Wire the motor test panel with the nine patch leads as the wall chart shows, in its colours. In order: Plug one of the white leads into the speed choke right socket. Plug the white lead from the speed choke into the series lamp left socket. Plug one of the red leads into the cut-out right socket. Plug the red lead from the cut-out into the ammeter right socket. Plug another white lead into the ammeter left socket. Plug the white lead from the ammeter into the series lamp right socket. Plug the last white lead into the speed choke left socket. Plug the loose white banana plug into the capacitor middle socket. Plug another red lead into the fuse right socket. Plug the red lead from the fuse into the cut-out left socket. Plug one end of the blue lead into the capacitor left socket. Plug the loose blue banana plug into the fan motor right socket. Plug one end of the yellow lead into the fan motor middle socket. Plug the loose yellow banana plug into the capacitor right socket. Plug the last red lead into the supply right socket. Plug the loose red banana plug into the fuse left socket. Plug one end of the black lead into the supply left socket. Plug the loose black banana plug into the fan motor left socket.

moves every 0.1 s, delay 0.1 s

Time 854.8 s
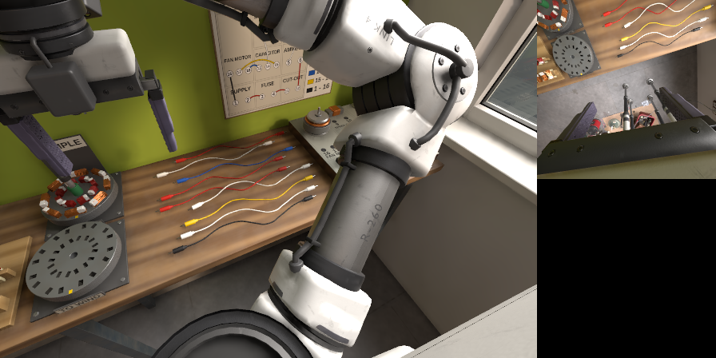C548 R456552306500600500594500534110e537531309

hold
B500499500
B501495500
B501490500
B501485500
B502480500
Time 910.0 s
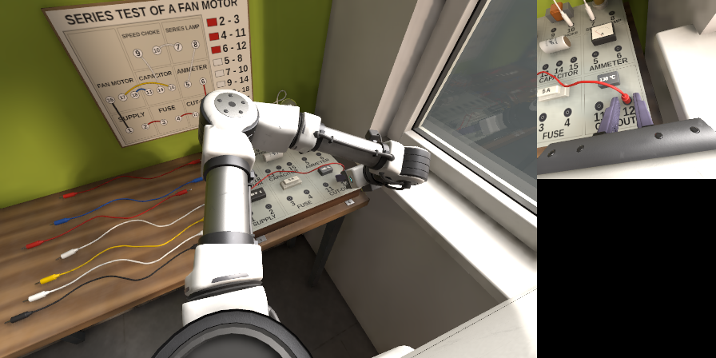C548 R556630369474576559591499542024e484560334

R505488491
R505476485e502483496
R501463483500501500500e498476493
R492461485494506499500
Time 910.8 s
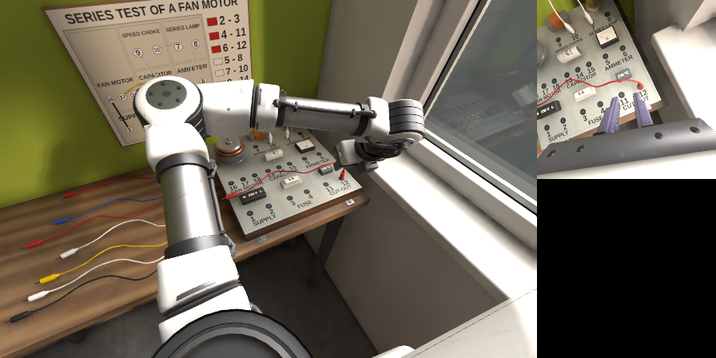C548 R548611361492590543599501517024e466552327

R462499502475526499500e461518485
R462501503474527502500
R462502503474527505500
R463503504475526507500e503506503
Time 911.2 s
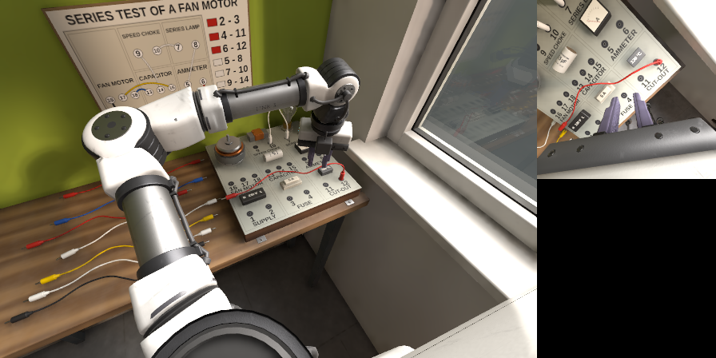C548 R531610362502600507597499478024e447560321

R463504504476526510500e511490504
R462503503478527512500e519476505
R462502503479527514500e524474506
R463503504480526516500e528478507
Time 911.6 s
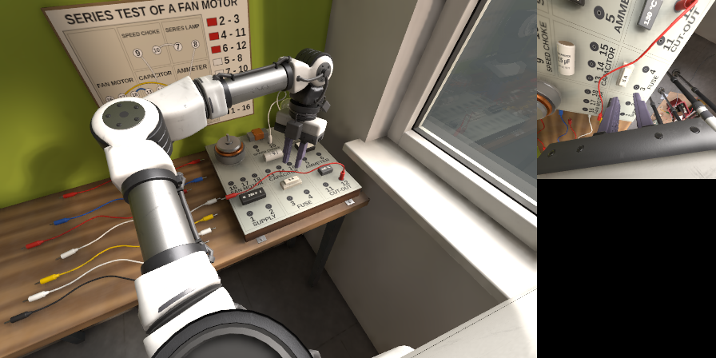C548 R515612363484596476581499442024e451557322

R463505504482526518500e530479507
R465506504485525518500e525487507
R469507503488522517500e521490505
R476511503493515513500e515493503
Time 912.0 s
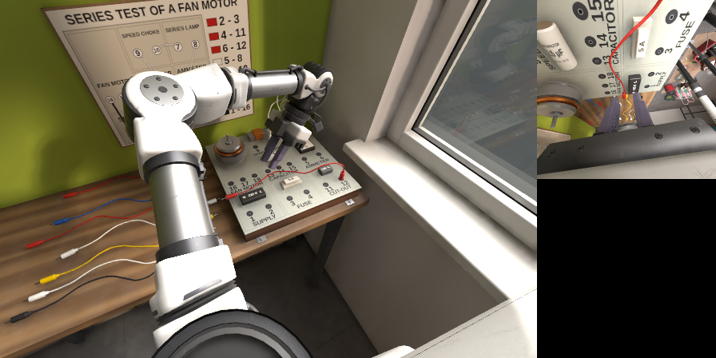C548 R500614365450579466555499417024e462549325

R484514502497507506500e505499501
R492513501
R497507500
hold
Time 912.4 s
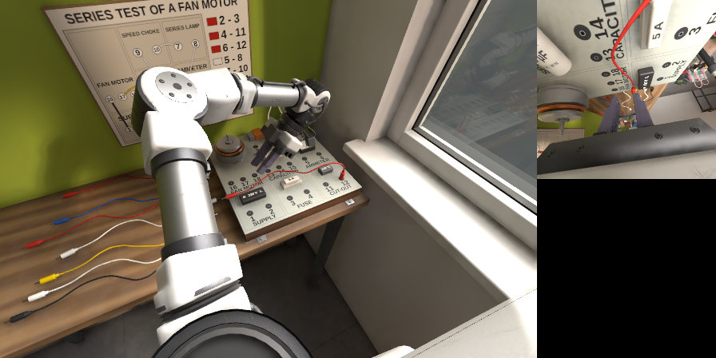C548 R494619366440573467547499412024e465548326

hold
hold
hold
R493501495500505500500
R485503488500510501500
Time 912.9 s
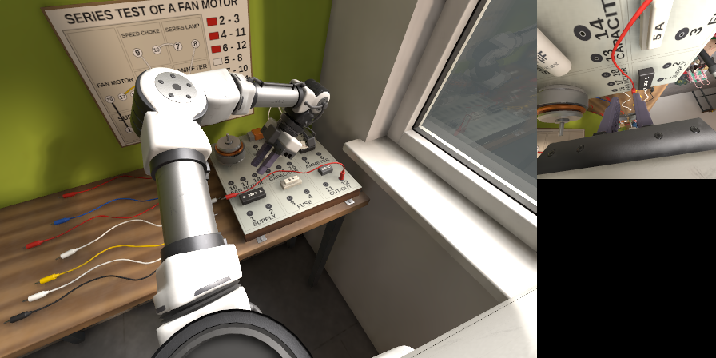C548 R493619366440573468546499411024e465548326

R477505482500514501500
R472507479500517501500e474484481
R470511478500519501500e474484479
R472513479500519501500
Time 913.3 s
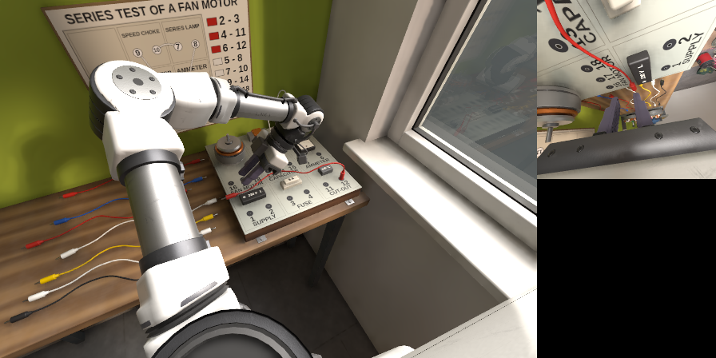C548 R483622358433572483525500403024e456544320

R481515485499514501500
R489517492499509501500
R496518497
R499515499500501500500
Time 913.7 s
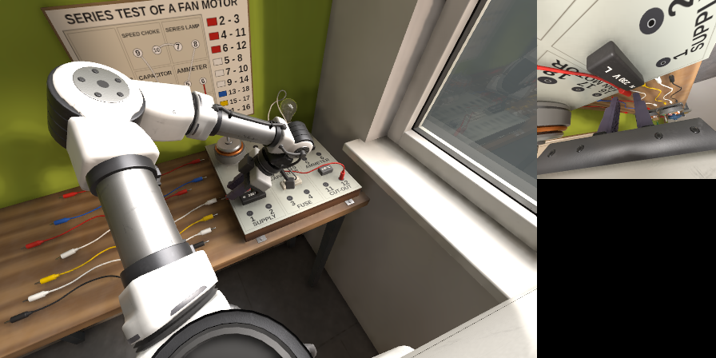C548 R475629353430571495506499400024e448542315

R500508500
R500503500
R500503500500500500500
hold
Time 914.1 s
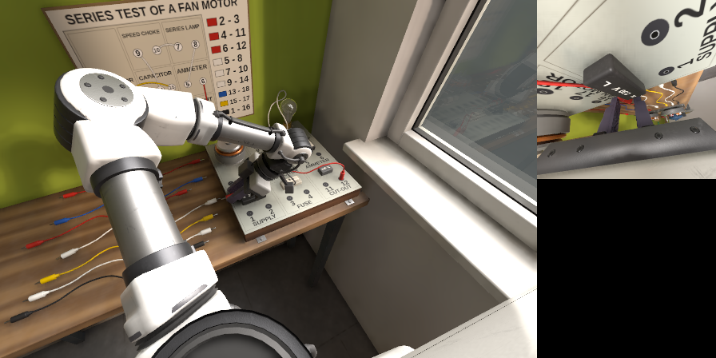C548 R475631353430571496506500400024e448544316

R500503500500500499476
hold
hold
hold
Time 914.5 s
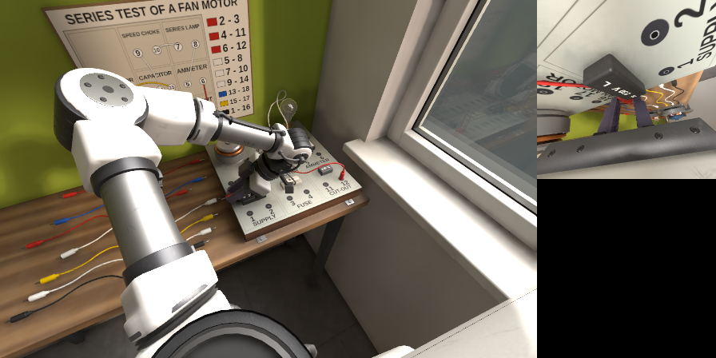C548 R475631353430571496506500400024e448544316

hold
hold
hold
hold
R506494502e504494500
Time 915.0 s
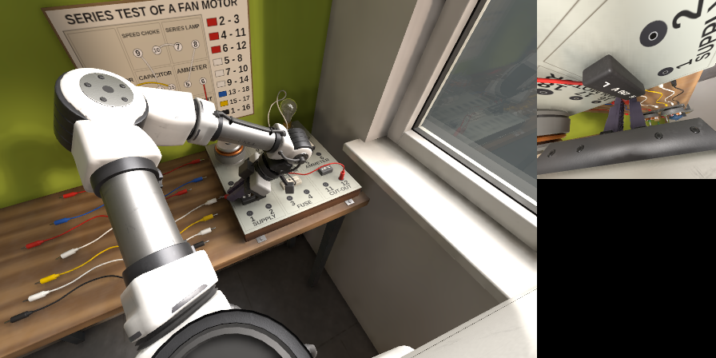C548 R475631353430571496506500400011e448544316

R512485503500498497500e506491499
R520478507501491491500e501492497
R526477511503483484500e496497496
R531478517505478479500e495501497
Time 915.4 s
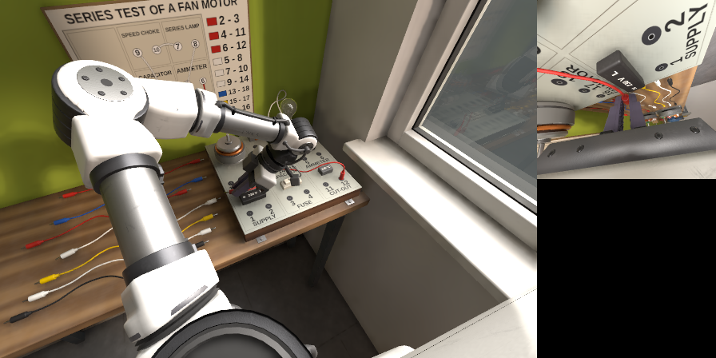C548 R480626354435575493511500401011e449542315

R535480522507476477500e495504499
R538482525509476477500e491514501
R538485526512476478500e489522503
R537488526514475479500e490517501
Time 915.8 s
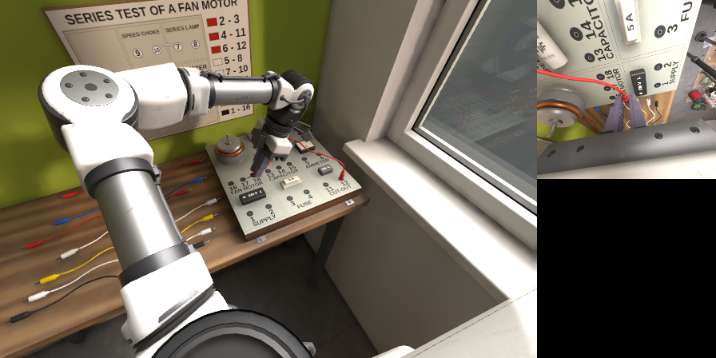C548 R495617363467593484544500410011e446544315

R538488527515475480500e494508499
R538488528517475482500e496503498
R538489528519475484500e496503498
R538490528521476486500e497509502
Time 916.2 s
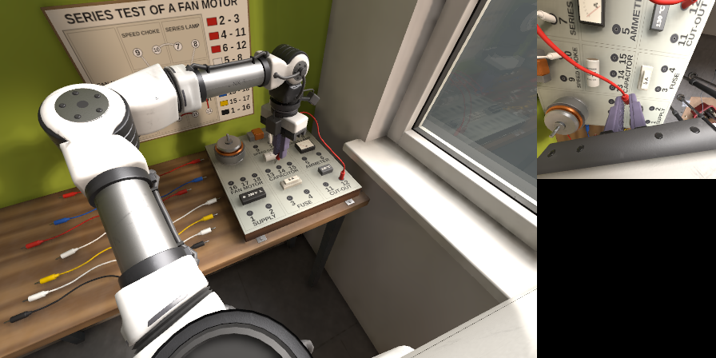C548 R512611374499600498574499433011e444549315

R539490528523476487500e501507504
R539493528524475489500
R539498528524475492500e517501512
R537509527525475495500e526509520
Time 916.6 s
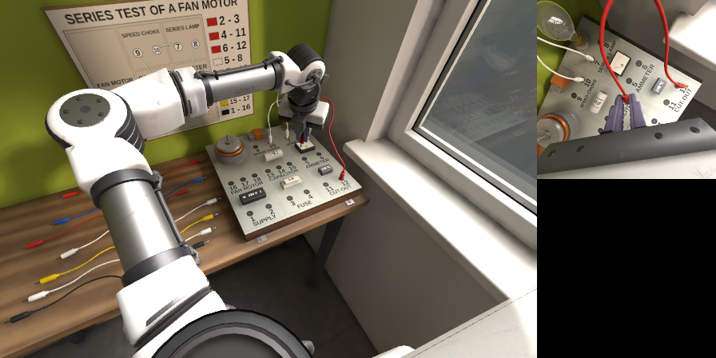C548 R528607386513594532594499465011e445550316

R534519524525476497500
R524527516522479498500
R513530508518484500500
R505528503511491500500
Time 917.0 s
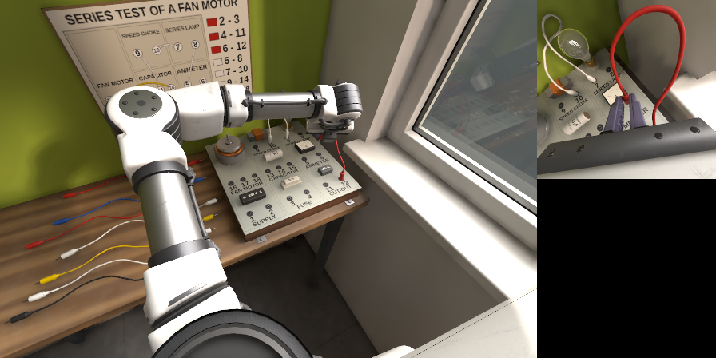C548 R542614396501577564600499499011e457555325

R501521500e507509505
R500512499
hold
R500500500500500501500
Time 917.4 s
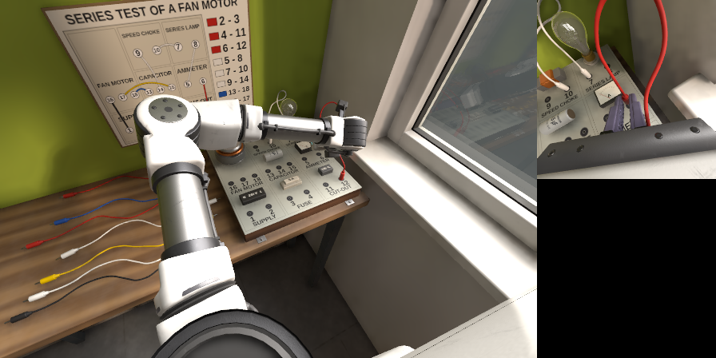C548 R543623396496570571600498507011e461559328

hold
hold
R500503500
R500507501
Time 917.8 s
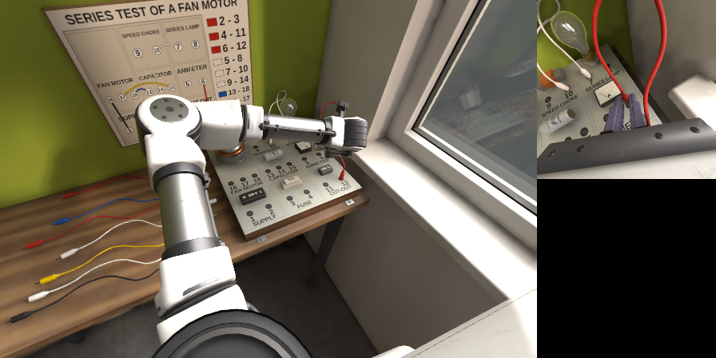C548 R543623396495570571600499507011e462559328

R501507501
R501506500499500501500
R500506500
R500507500500500500500
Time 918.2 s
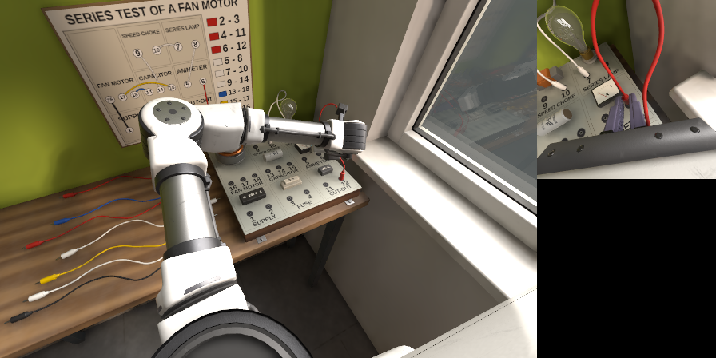C548 R543625396495571571600500507011e462561328

R500505500
hold
hold
R500506500
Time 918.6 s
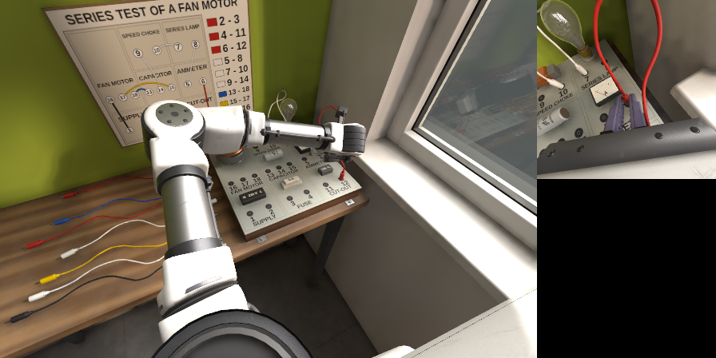C548 R543627396495571571600500507011e462562329

R500511500
R500513500
R500514500e501504501
hold
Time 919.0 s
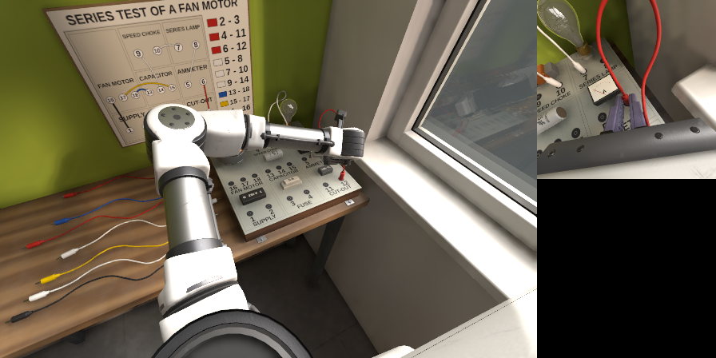C548 R543630397495570571600500508011e463564330

hold
R500504500
R500499500
R500498500
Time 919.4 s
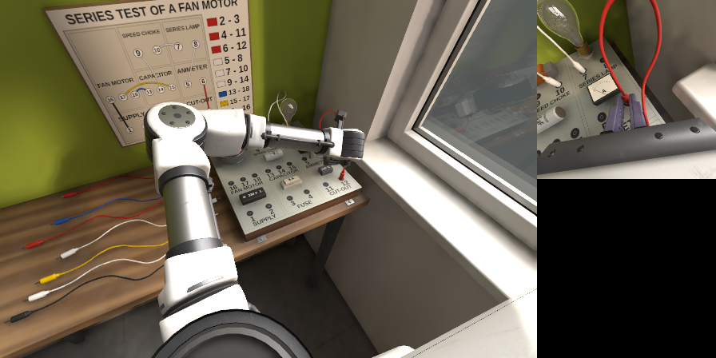C548 R543629396495570571600500508011e463563329

hold
hold
hold
R500498500500500500513
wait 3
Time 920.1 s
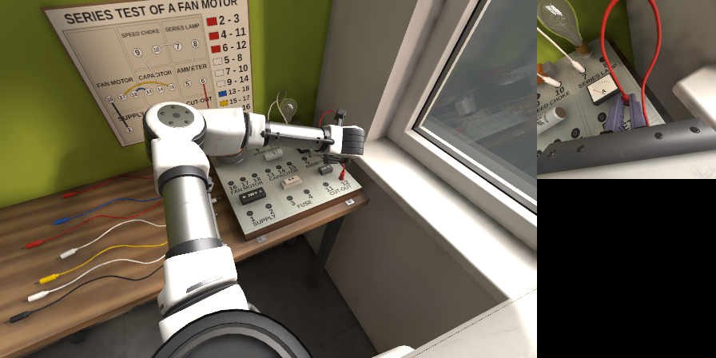C548 R543629396495571570600500507011e462563329

hold
hold
R500499498
R501492492
